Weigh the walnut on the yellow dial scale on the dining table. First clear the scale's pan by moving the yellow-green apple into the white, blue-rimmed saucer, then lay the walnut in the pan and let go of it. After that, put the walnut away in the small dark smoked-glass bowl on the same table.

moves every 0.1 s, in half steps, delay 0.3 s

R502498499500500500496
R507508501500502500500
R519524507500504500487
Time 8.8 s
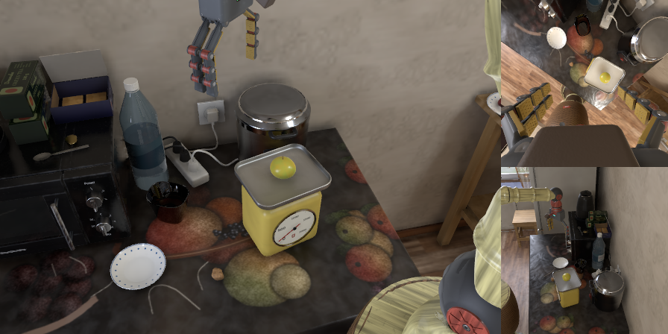C543 R487609437500600500554500584132e553524356

R533550514500508500500
R546572523500510500478
R554590528500514500500
R558596531500518500477
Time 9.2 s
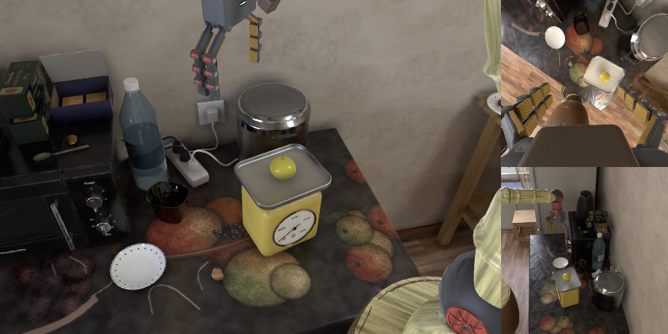C543 R489614439500600500557500582130e553524357

R558598531500520500500
R558598531502522499485
R557600529502520499500
R555600525502518499488
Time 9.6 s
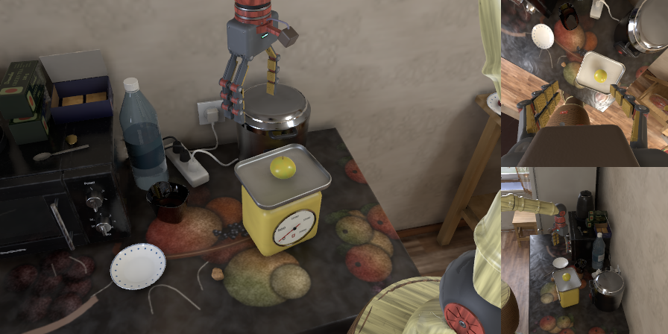C543 R500633445500600499566500575101e554527362

R547596522503516501500
R539588518503514501500
R525568511
R513548505502504499500
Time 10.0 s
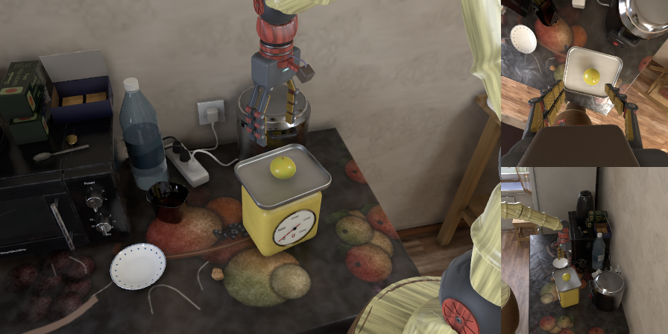C543 R511654451500600500575500566086e553532370

R504526500
R501508497
hold
hold
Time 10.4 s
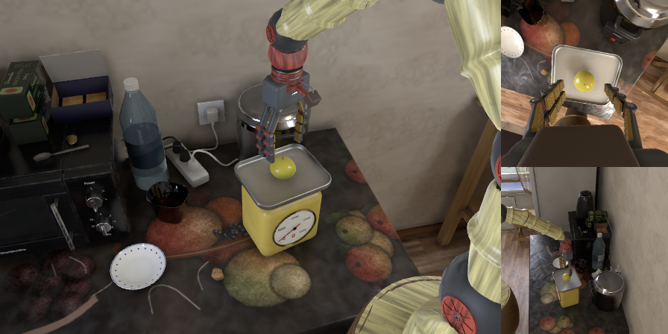C543 R515666453500600500578500563086e552536375

hold
hold
hold
R500494496
hold
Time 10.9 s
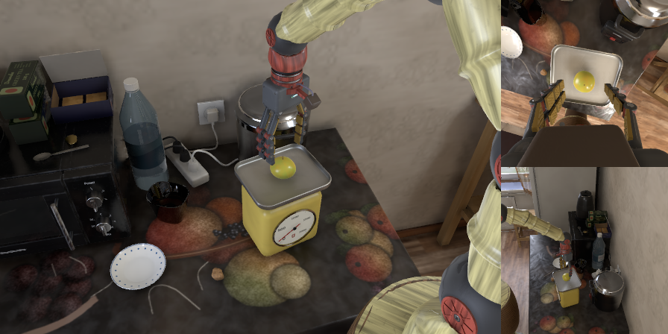C543 R515666453500600500578500563086e552536375

hold
R500496496
hold
hold
R501516493500500500495
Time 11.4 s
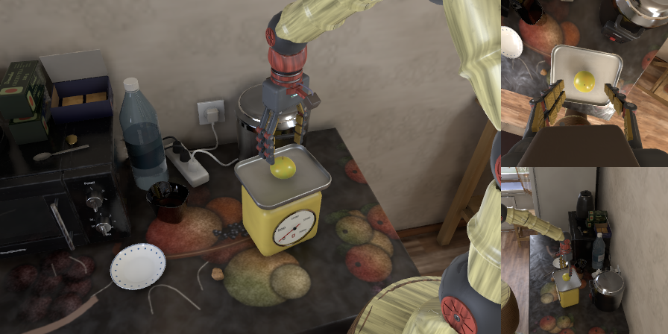C543 R514665453500600500578500563086e552535375

R500538491500500500489
R500560491
R500562496500500500460
R502554495500500500462
R501534497
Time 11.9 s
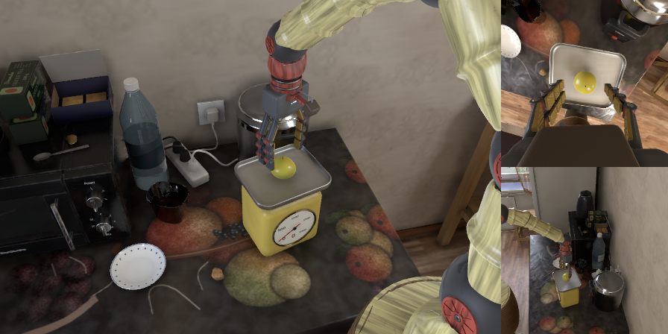C543 R514672452500600500578500563084e551538377

hold
R500502496
hold
hold
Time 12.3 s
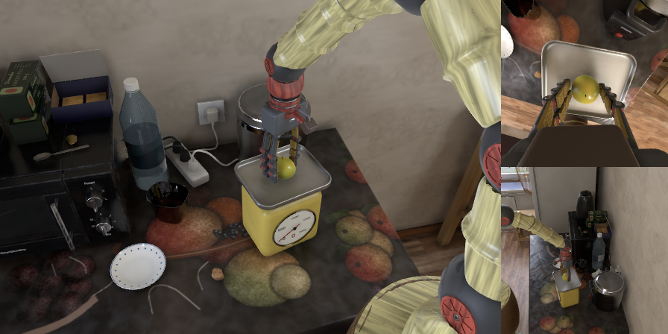C543 R514681452500600500578500563055e549541381

hold
R501496497500500500490
hold
hold
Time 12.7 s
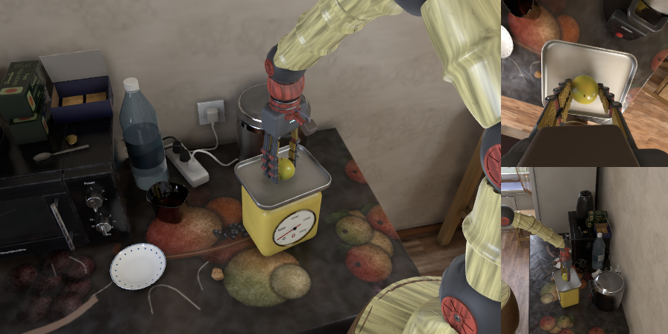C543 R514681451500600500578500563053e549541381

hold
hold
hold
R501478497
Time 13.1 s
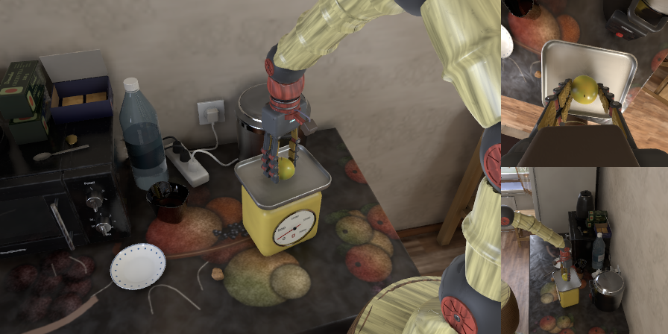C543 R514681451500600500578500563053e549541381

R496456495
R478436490501502502500
R457434482500504500500
R429450473500506500500
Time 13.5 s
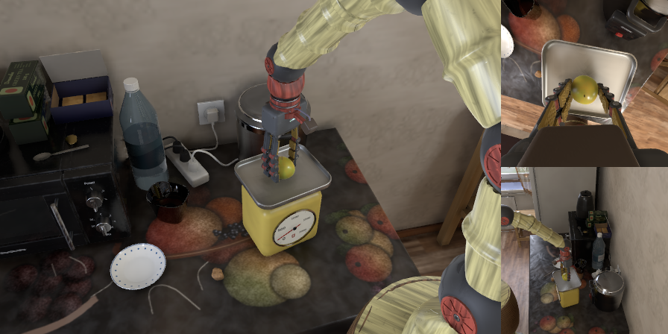C543 R514677452500600500578500563053e550539379

R405474464499508498500
R392500461500510500500
R389510463501512502500
R395522462499512503500
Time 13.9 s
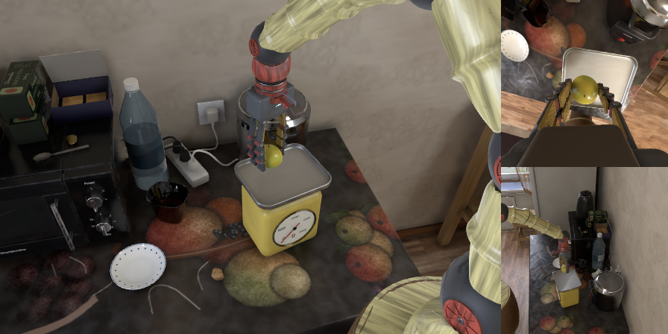C543 R501668447501600500580499560053e546537374

R397526461499512503500
R397532461499514503500
R397534461501514502500
R398538463501514502500
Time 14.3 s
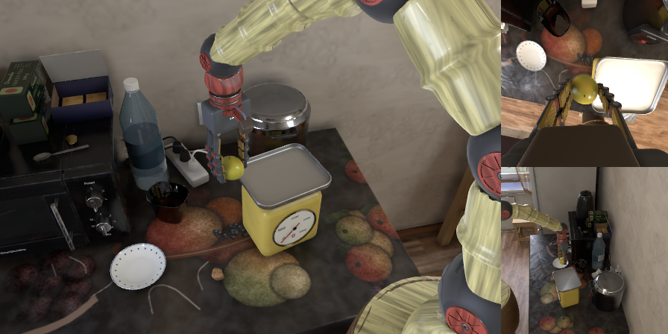C543 R479672440501600500585499553053e535541375

R398540465501512502500
R401544466500514504500
R404548467502514504500
R406556468501514502500
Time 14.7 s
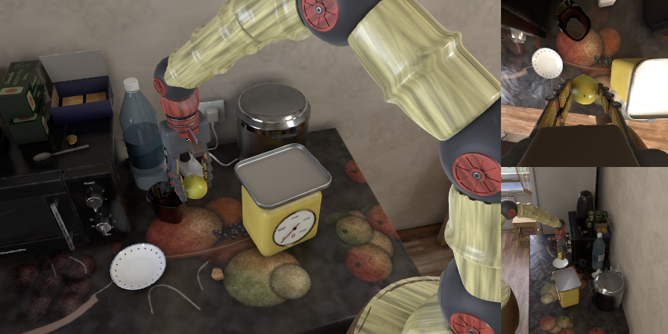C543 R458680432502600500590499544053e521549376

R409562469501512502500
R417572472499512503500
R425578475500512504500
R438588480500510504500
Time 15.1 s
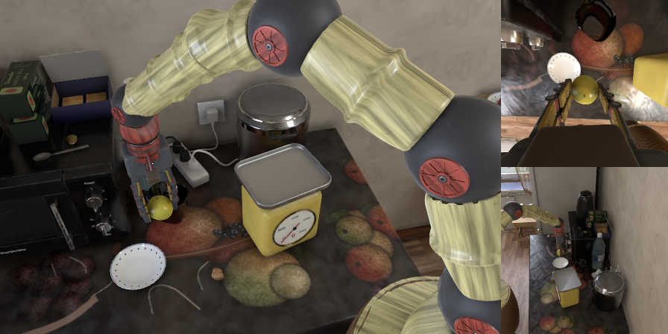C543 R438692426502600500593498536053e507560376

R451594483502508504500
R472594491501508502500
R485584496501506502500
R498562501
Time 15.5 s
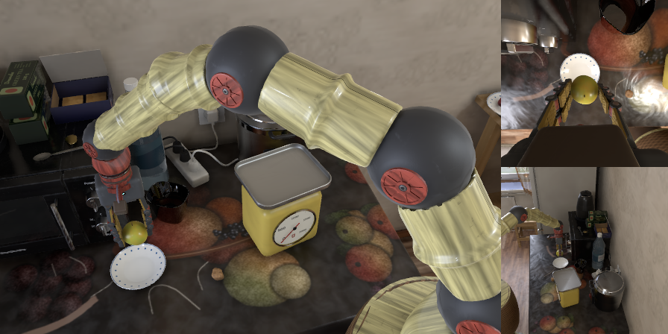C543 R425709421501600500596499529053e496575377

R503540503
R505518502
hold
hold
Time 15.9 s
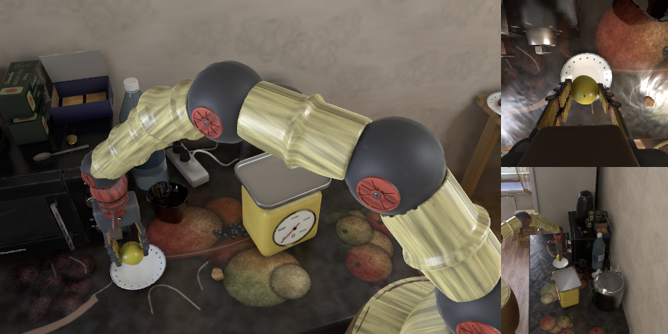C543 R422724420501600500596499526053e491585379

hold
hold
hold
R506496504
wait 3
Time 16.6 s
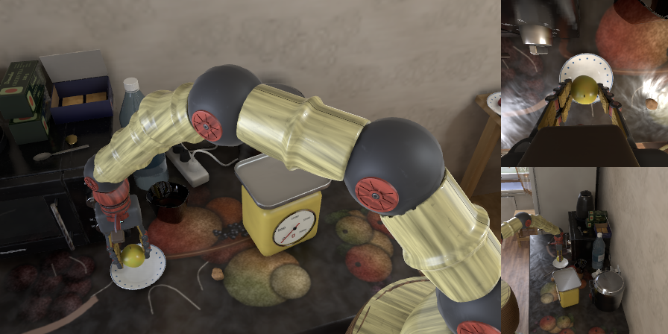C543 R422725421500600500596500526053e491585379

R503508503
R504522505
R506532504
R503528503
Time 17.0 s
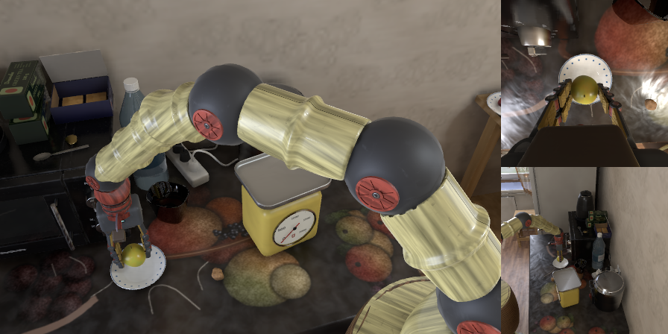C543 R423725421500600500596500526053e491586380

R504522500
R504516500501500502517
hold
R503498501
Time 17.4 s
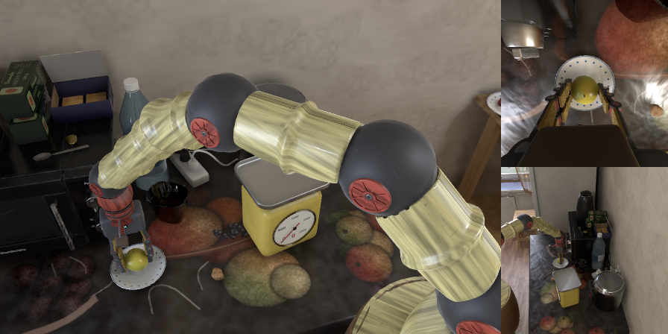C543 R423732422501600500596499526053e490590381

hold
R502498499
hold
hold
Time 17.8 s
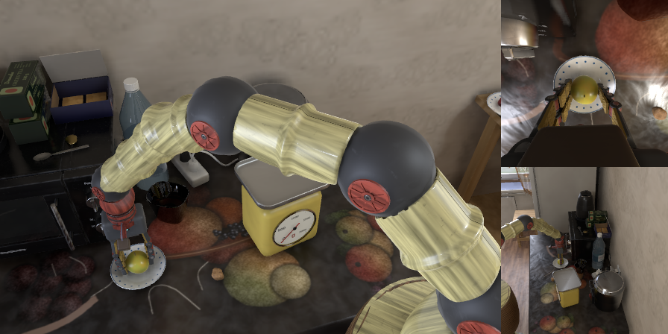C543 R423733422500600500596500526055e490591381

hold
hold
hold
R503476501
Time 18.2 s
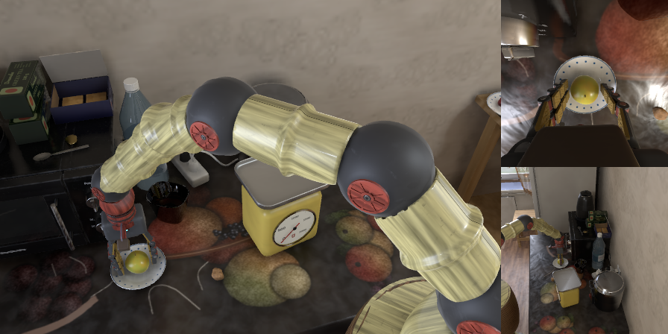C543 R423733422500600500596500526070e489591381

R504454500
R511424500500502500500
R527412497500504500496
R550412495500506500500
R577428491499506498494
R601460489497506499500
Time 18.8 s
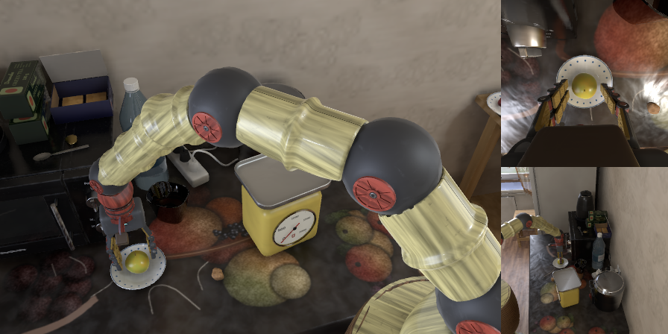C543 R424723421500600501597500526070e493581379

R610482490497506499500
R615506487499506498494
R611516489499506498496
R612524486499506498500
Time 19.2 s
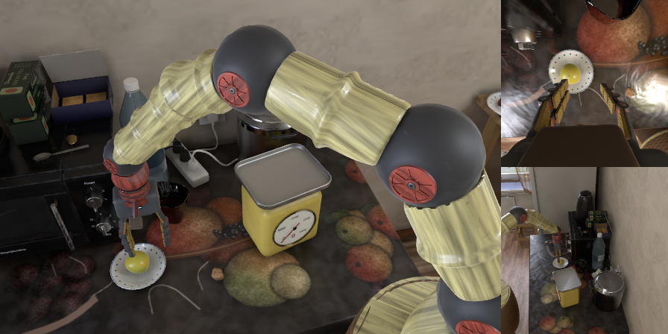C543 R440711420499600500598501522065e505567377

R607528489499506498500
R592534489
R573540491499504498500
R544538495
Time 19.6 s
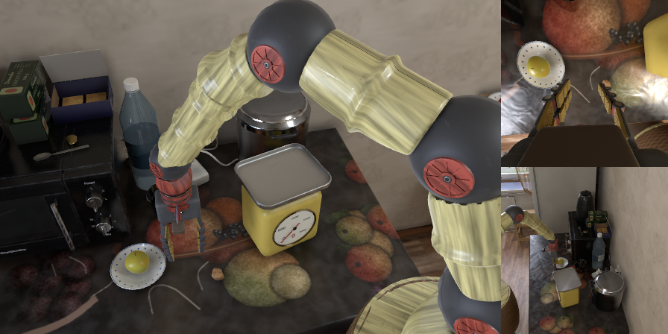C543 R462715417499600500598501518060e514561378

R519528498
R505516498
hold
R502496499
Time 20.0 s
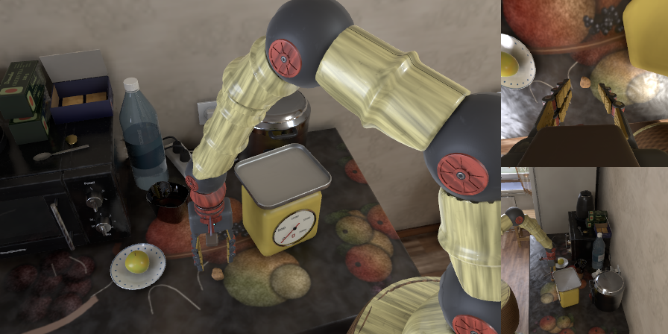C543 R474723416500600500599501515060e516564380

hold
hold
hold
hold
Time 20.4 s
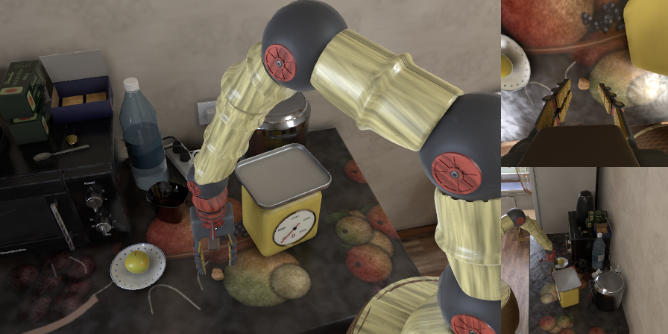C543 R475725415500600500599500515060e515564380

R499498498
hold
hold
hold
R498512496500500500495
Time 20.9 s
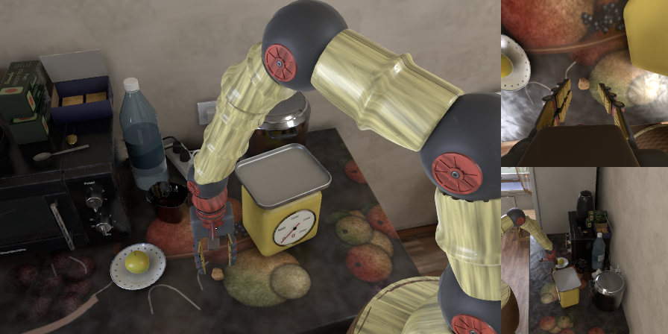C543 R474725415500600500599500515060e515565380

R496528495500500500490
R495544494
R495544498501500502460
R499538498501500502460
R502524499501500502460
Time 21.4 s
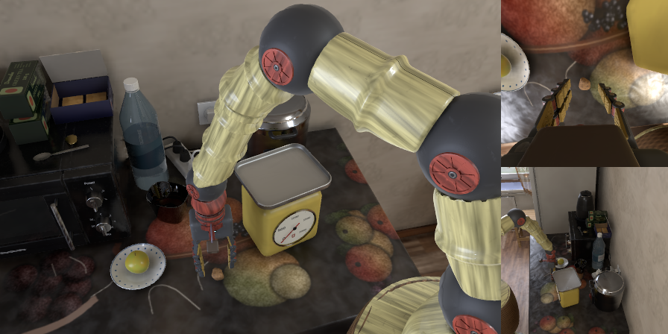C543 R474729415500600500599500515060e512569382

R504510498502500499465
hold
R502496499500500500500
hold
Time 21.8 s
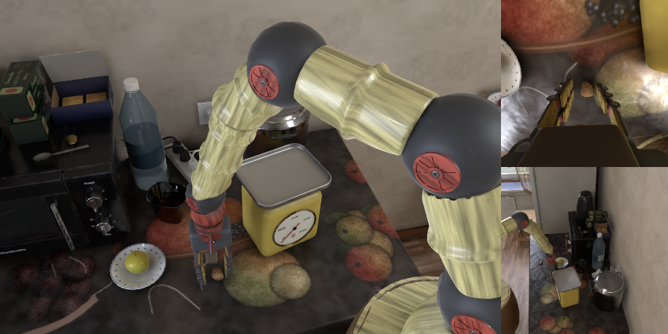C543 R473736415500600500599500515041e510573383

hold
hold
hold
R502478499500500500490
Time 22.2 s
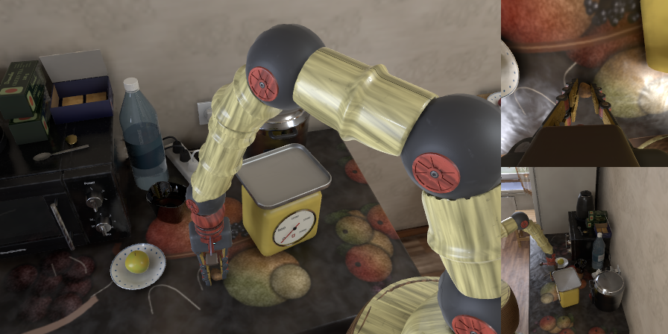C543 R473736414500600500599500516026e510573383

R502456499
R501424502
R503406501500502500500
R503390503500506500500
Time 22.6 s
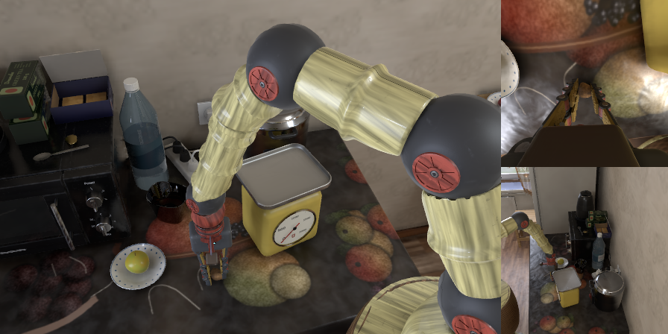C543 R473734415500600500599500516025e511570382

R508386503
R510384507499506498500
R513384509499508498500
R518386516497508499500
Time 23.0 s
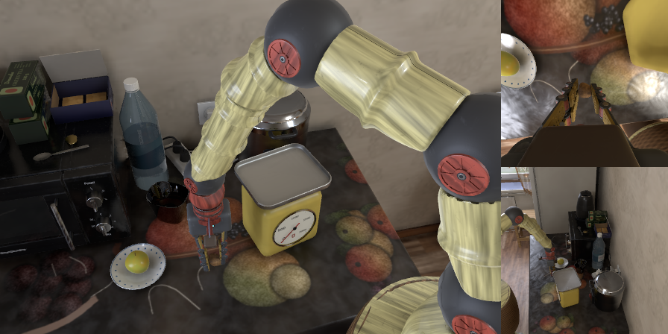C543 R473716415500600501599500513027e519556376

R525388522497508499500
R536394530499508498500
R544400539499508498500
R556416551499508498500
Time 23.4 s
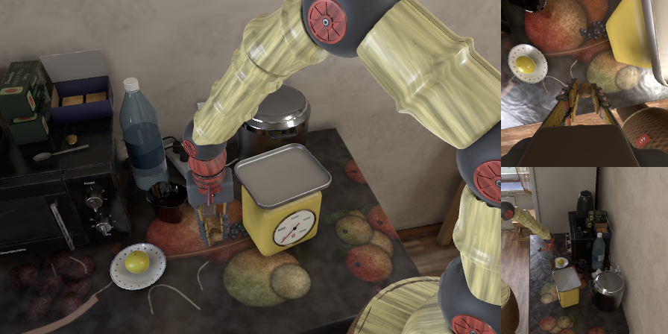C543 R476693417499600500600501509027e530544370

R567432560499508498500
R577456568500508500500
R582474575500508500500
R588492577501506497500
